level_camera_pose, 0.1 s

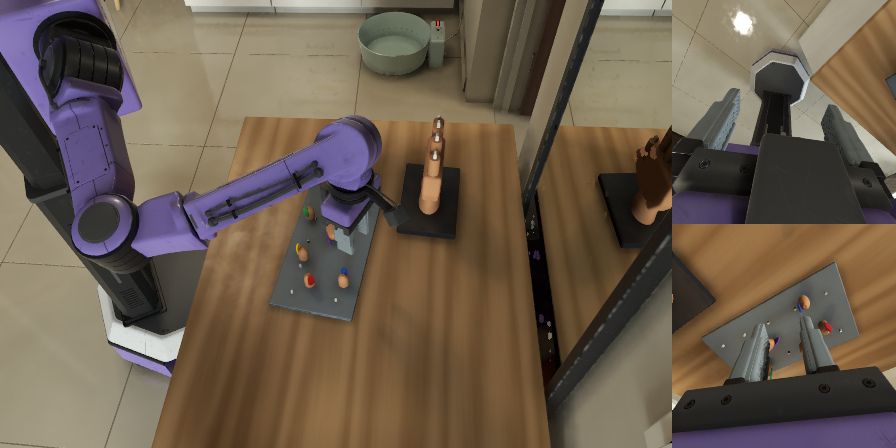R -15 754 525, 0 100 1, -54 1 -84, 36. L -215 507 1098, 0 100 0, 40 0 -92, 94. Base. Camera 1716, -5 81 59, 100 6 0
R496688381500600501446501416036 L446627524500600500540500408094 B500500500

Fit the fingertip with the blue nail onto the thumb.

R491699376500600500469500405036 L446627525
